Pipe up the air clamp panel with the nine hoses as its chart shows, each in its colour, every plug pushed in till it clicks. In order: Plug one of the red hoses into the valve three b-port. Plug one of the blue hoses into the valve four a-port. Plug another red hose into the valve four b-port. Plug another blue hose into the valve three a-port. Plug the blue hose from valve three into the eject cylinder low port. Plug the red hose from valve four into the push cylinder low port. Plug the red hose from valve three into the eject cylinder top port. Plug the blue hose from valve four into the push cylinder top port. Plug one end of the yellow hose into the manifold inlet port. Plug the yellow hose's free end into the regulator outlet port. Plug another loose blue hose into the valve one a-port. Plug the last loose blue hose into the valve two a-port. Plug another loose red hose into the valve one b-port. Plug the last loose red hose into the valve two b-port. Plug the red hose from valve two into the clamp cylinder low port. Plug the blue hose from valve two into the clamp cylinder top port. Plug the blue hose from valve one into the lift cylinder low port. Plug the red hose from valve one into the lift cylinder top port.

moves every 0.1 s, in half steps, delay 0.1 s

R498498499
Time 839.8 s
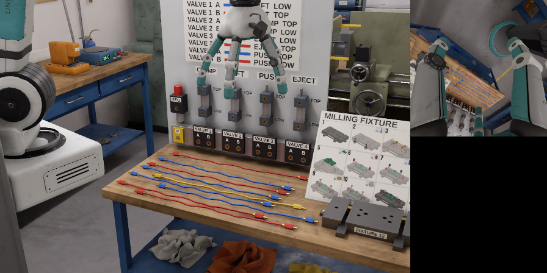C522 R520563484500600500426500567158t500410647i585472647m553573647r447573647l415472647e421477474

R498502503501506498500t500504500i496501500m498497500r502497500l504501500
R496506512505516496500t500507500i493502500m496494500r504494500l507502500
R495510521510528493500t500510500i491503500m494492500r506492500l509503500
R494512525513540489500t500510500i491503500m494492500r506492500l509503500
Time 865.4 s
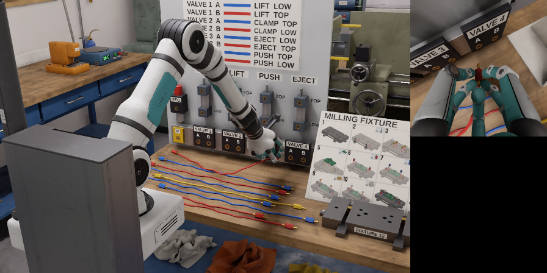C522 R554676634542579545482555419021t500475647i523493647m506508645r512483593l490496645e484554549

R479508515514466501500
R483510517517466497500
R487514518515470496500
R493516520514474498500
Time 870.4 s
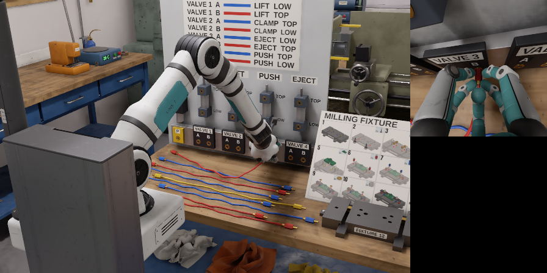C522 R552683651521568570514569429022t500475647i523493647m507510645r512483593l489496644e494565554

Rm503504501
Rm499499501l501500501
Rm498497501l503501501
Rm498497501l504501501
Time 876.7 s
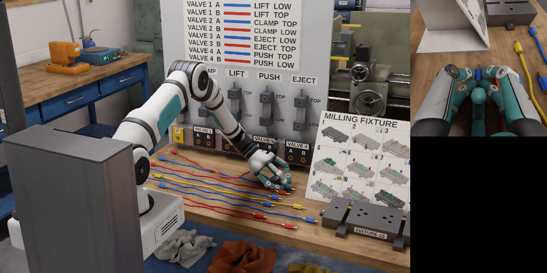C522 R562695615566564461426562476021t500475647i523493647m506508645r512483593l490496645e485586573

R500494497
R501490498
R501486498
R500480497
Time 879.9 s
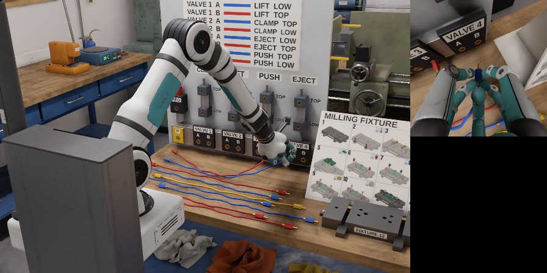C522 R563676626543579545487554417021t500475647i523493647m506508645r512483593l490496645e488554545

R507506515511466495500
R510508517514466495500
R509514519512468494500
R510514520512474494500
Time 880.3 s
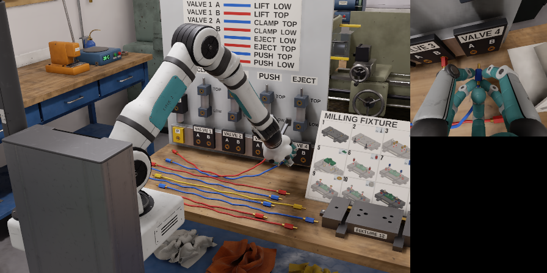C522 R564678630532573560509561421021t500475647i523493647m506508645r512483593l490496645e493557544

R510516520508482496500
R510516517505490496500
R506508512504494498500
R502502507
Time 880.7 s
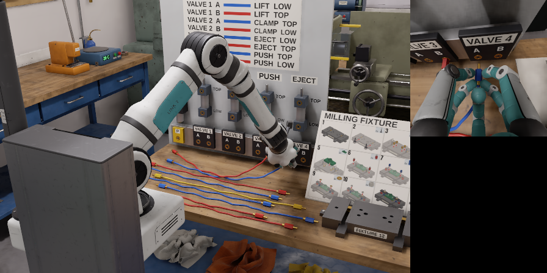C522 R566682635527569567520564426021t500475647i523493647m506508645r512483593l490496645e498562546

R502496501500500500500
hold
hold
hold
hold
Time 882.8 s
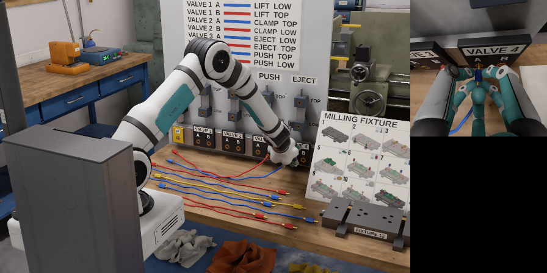C522 R569683640526569567521564426021t500475647i523493647m505509645r512483593l489497645e500566549

R511492513
R509490514
R509490514
R510490517l512502493
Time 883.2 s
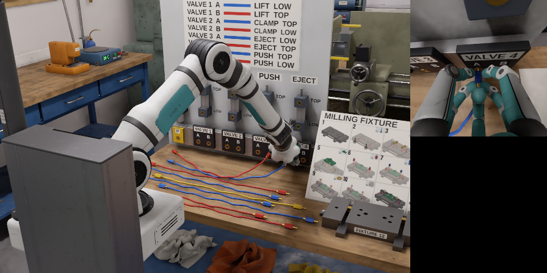C522 R570682641526570567521564426022t500475647i523493647m503512645r512483593l487500645e500567550

R508492516m496488494l513500493
R509492514m496488494l513501493
hold
hold
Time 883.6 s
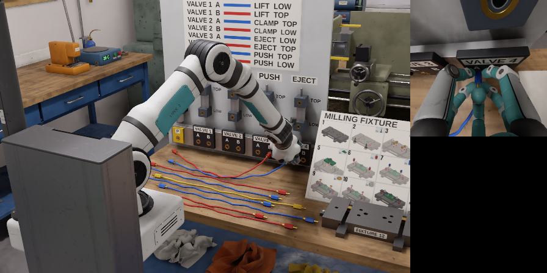C522 R571681643526570567521563426023t500475647i523493647m502513646r512483593l486501645e501568550

hold
R500498500
R496502495
R494504491
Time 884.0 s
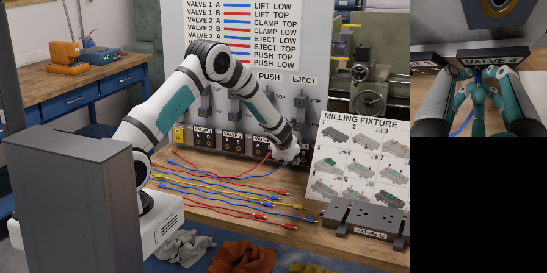C522 R571682642526570567521564426022t500475647i523493647m503511646r512483593l487500645e500568550

R495504489
R496502492
Rm492493494l509507494
Rm491494494
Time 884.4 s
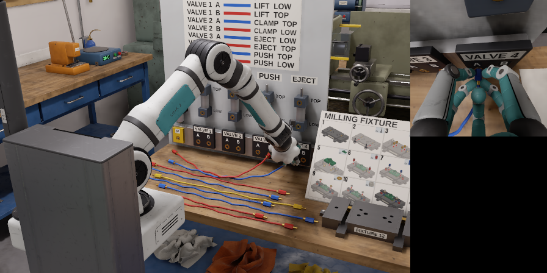C522 R570683642526569567521564426021t500475647i523493647m506508645r512483593l490496644e501567550

hold
Rm503504500l495498500
Rm505506500l492497500
Rm505506500
Rm503504501
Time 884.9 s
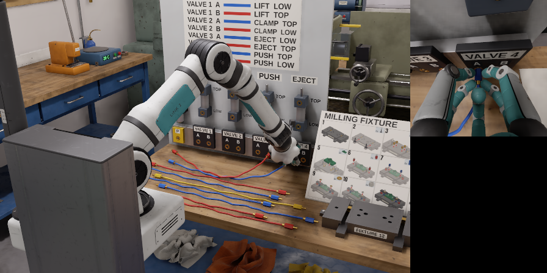C522 R570683641526569567521564426023t500475647i523493647m508510645r512483593l487495644e500567550

R500498497m499500501l500501501
Rl503502501
Rm498498501l504502501
Rl503501501
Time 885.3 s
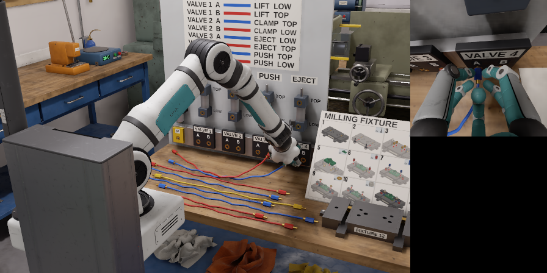C522 R570683641526569567521564426025t500475647i523493647m510513646r512483593l484494645e500567549

hold
Rm499499500
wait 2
R498490493
R495480486
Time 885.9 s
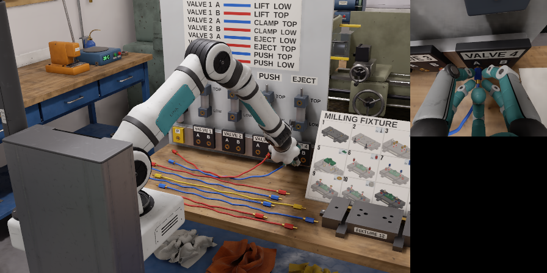C522 R570683641526569567521564426024t500475647i523493647m508511647r512483593l487495646e500567549

R491466479
R487458471500504500500
R479458467496516505500
R472464467491532509500
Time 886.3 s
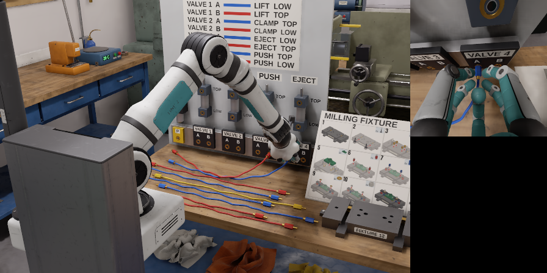C522 R568677637527569567520564426024t500475647i523493647m508511647r512483593l487495646e498561546

R467476471489544509500
R464488471489552509500
R466498472488552506500
R467502474490552503500
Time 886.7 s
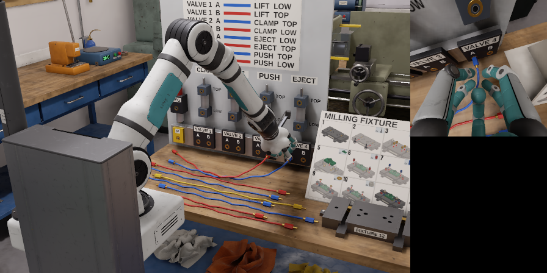C522 R563671630540575552493559420024t500475647i523493647m508511647r512483593l487495646e488553544

R464504474492554501500
R464508474493556500500
R464512474492556497500
R464514474492556494500
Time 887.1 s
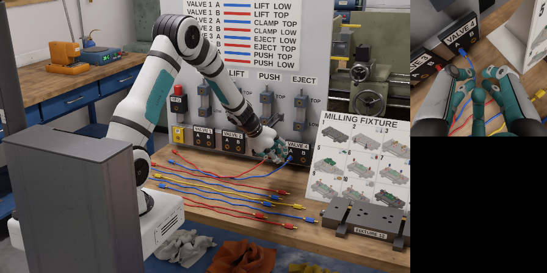C522 R556672624554579529462554425024t500475647i523493647m508511647r512483593l487495646e480551547

R465516477491556491500
R467520478493554490500
R468526479492554487500
R470528480495554484500
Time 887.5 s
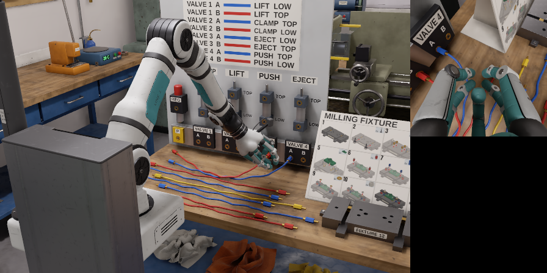C522 R549676619565576501438554443024t500475647i523493647m508511647r512483593l487495646e476555555

R475530484495550484500
R479532487495544484500
R485532489494532488500
R490530493496520492500
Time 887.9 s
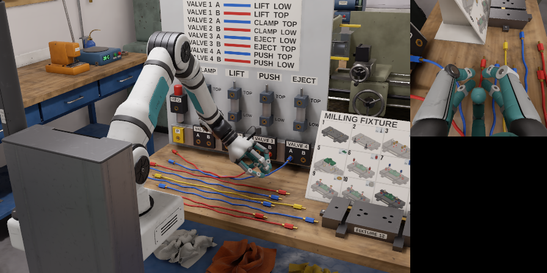C522 R544682615569568473428560466024t500475647i523493647m508511647r512483593l487495646e474566566

R496518495498510496500
R500508497498504499500
hold
hold
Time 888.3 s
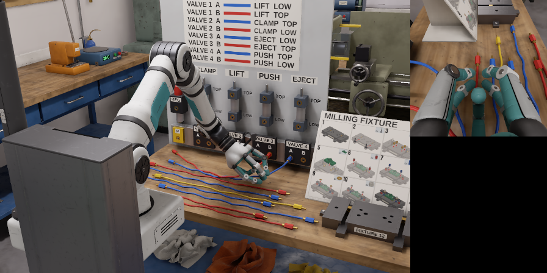C522 R542687614568564465427562472024t500475647i523493647m508511647r512483593l487495646e474572571

R524506488
R547514477500502500500
R556520471500504500500
R552520473
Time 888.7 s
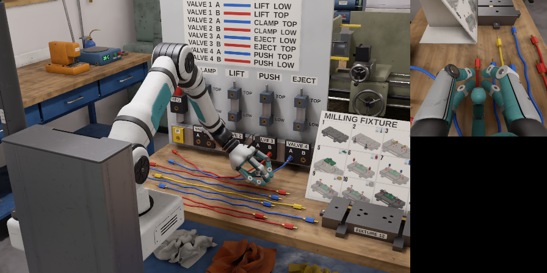C522 R547688612568564464427562472024t500475647i523493647m508511647r512483593l487495646e477573570

R537520480
R521522485
R508518493
R502512497
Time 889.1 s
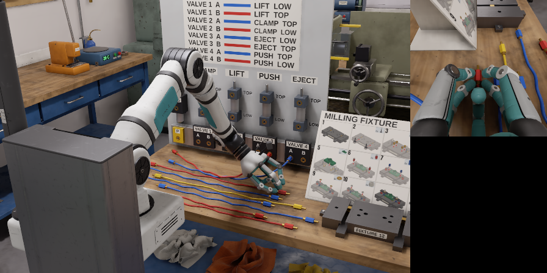C522 R555693608567564463426562473024t500475647i523493647m508511647r512483593l487495646e482577570

R501506498
hold
Rm500502500l499501501
Rm499503500
Rm492493496l509505497
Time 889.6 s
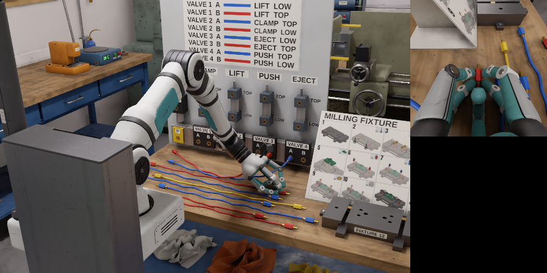C522 R555695608568564463426562473024t500475647i523493647m509511646r512483593l487495646e483578571

Rm489487490l515507490
Rm491489491l513506491
Rm492491492
Rm492493493l510507493
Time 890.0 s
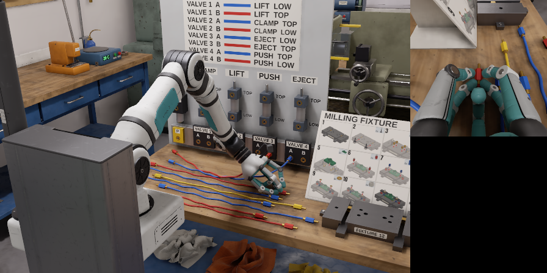C522 R555695608567564463426562473021t500475647i523493647m507507644r512483593l491495645e483578571

Rl509507493
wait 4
R500496497
hold
R500496497
R501496498
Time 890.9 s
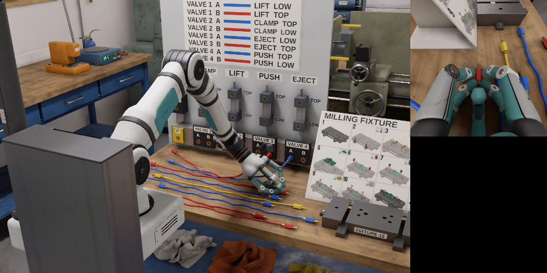C522 R555695608567564463426562473021t500475647i523493647m507508644r512483593l491496645e483578570

R501494498
R501492498
R500486497
R500478497
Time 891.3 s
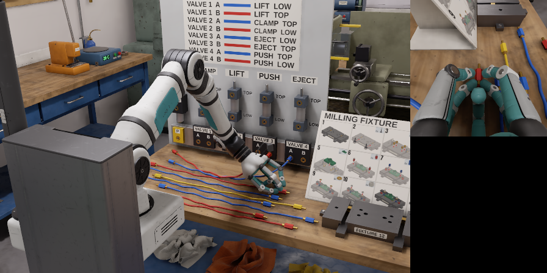C522 R555694608567564463426562473021t500475647i523493647m507508644r512483593l491496645e483577570

R500472497
R501470498
R501480498
hold
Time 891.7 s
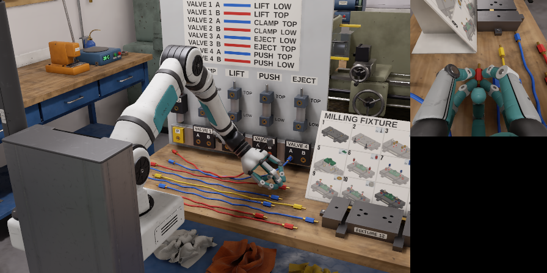C522 R555689608567564463426562473021t500475647i523493647m507508644r512483593l491496645e482574569

R501498496500502500500
hold
hold
hold
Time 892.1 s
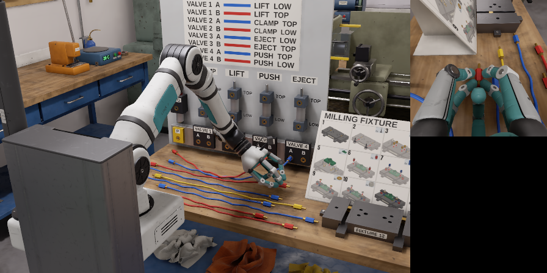C522 R555688608567564463426562473021t500475647i523493647m507508644r512483593l491496645e482573568

R501484498502494501500
R503472500504488505500
R507468500504480508500
R510472500503472512500
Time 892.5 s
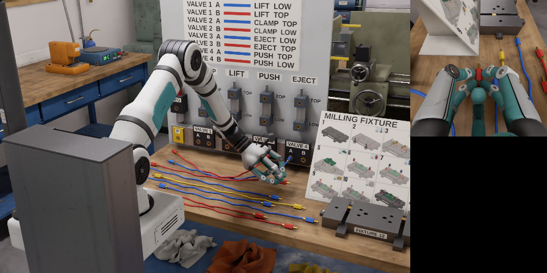C522 R556685608568566468426561470021t500475647i523493647m507508644r512483593l491496645e481570566

R512474501503466512500
R512478504503466512500
R514482505503466512500
R515484506505466511500
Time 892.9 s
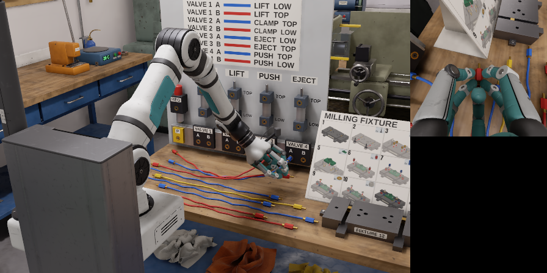C522 R558680610567573485431555454021t500475647i523493647m507508644r512483593l491496645e481561559

R515486506505466511500
R514486505503466510500
R515488506504466508500
R515490506505466506500
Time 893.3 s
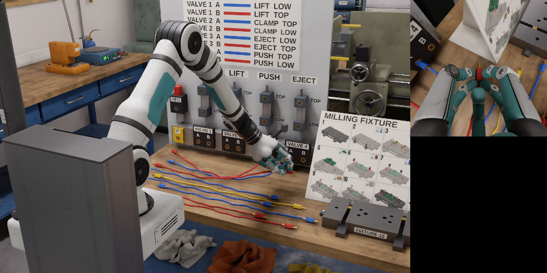C522 R561678612563577504440551438021t500475647i523493647m507508644r512483593l491496645e482555552

R517492507505464506500
R516492509505464506500
R517494510505464504500
R517494510505466504500
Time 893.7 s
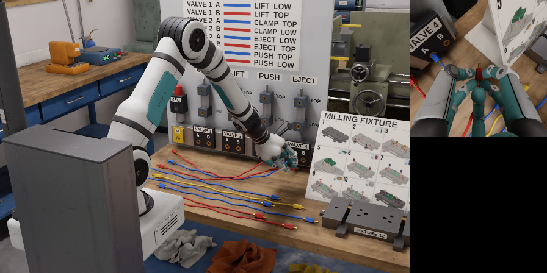C522 R565676615556580522456551426021t500475647i523493647m507508644r512483593l491496645e485553547

R517496510506466502500
R519496511507464500500
R519500511507464500500
R518502513507464500500
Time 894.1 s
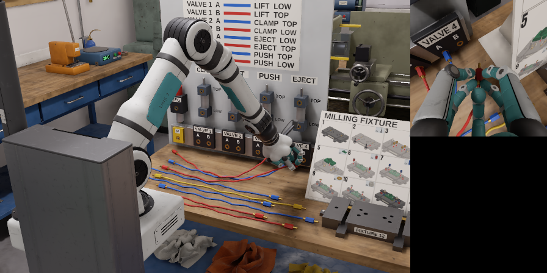C522 R568676618548579539476554419021t500475647i523493647m507508644r512483593l491496645e488553543

R518504513507466498500
R519504514509466494500
R521504518512466494500
R520508520510466493500
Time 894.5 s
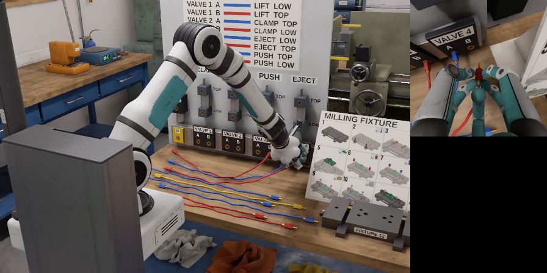C522 R572677622538575554498559419021t500475647i523493647m507508644r512483593l491496645e494556542

R520510520510468493500
R517514520509474494500
R514516518506482495500
R511514518504490498500
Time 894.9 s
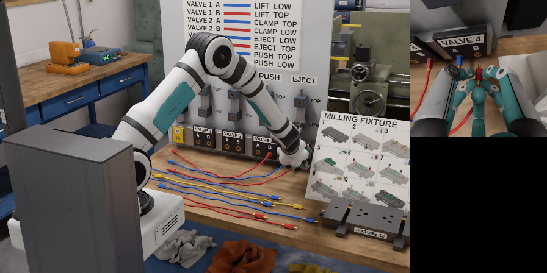C522 R576680627528570565517563425021t500475647i523493647m507508644r512483593l491496645e501562542

R508508513503496500500
R502502507501498498500
R500498500
hold
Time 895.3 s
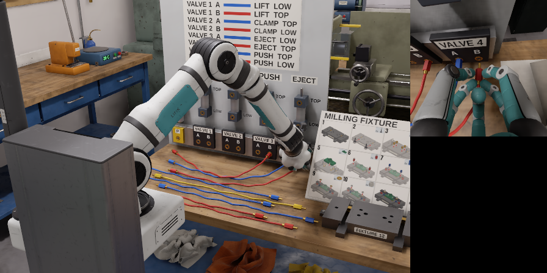C522 R577682630527569567521564426021t500475647i523493647m507508644r512483593l491496645e504566544

hold
hold
R503500510500498500500
R507502520500496500500
R505504516
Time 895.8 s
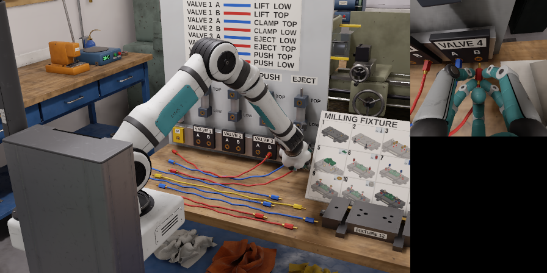C522 R578682631527569567521564426021t500475647i523493647m507508644r512483593l491496645e504566544

R502504507
R499504502
R499502502
R500500503
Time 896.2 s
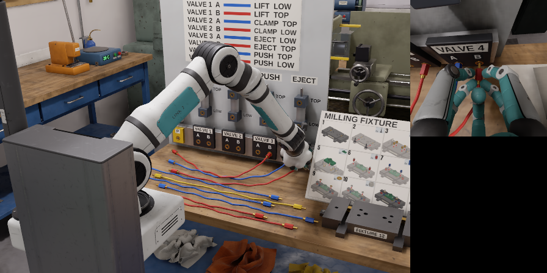C522 R579683633526569568522564426021t500475647i523493647m507508644r512483593l491496645e505569545

R500498503
R502496504
R503492502
R503494502
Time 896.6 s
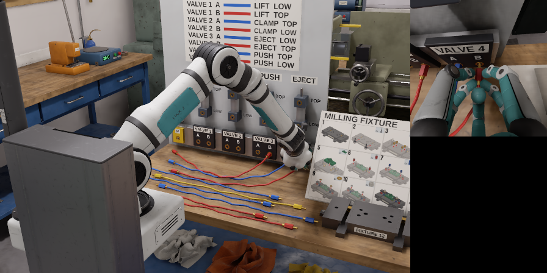C522 R579684634526569568522564426021t500475647i523493647m506508644r512483593l491496645e505569546

hold
hold
hold
hold
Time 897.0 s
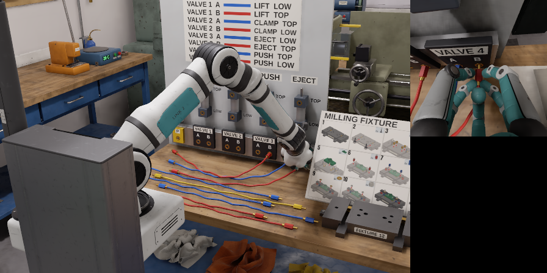C522 R579683634526569567522564426021t500475647i523493647m506509644r512483593l490497645e505569546

R504494505
R506492512
R508492516
R508492516
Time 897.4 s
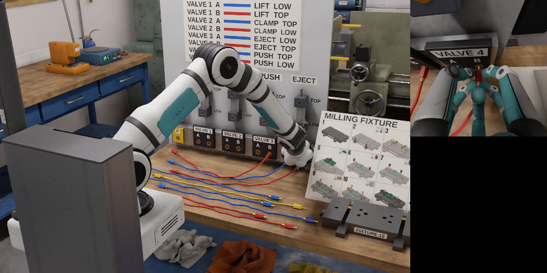C522 R580683635526569567522564426022t500475647i523493647m505510644r512483593l490498645e505570546

R508490516
R508492516l512502493
R508492516m496487493l513501493
R508494516m496488493l513502493
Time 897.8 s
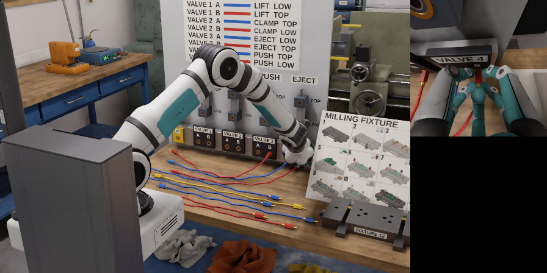C522 R581682636526570567522564426023t500475647i523493647m503513644r512483593l487501645e506570547

hold
R506494509
hold
hold
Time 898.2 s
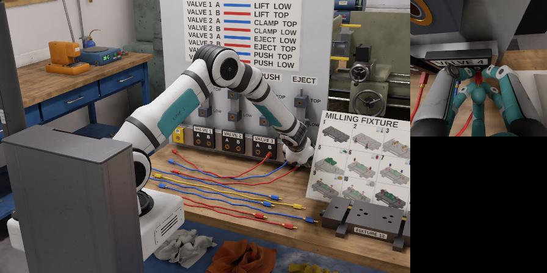C522 R581681637526570567522563426023t500475647i523493647m503513644r512483593l487501645e506571547

R500500500
R496504495
R494504491
R494502491
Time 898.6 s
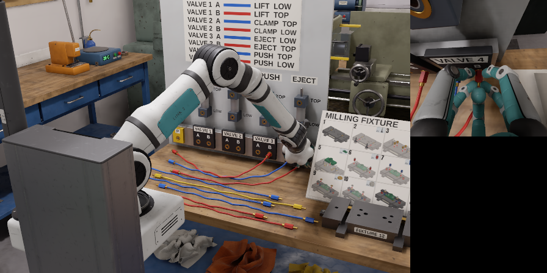C522 R581682637526569567522564426022t500475647i523493647m505511644r512483593l490498645e506571547

R494502491
hold
Rm491493494l508507494
Rm491494494l508508494
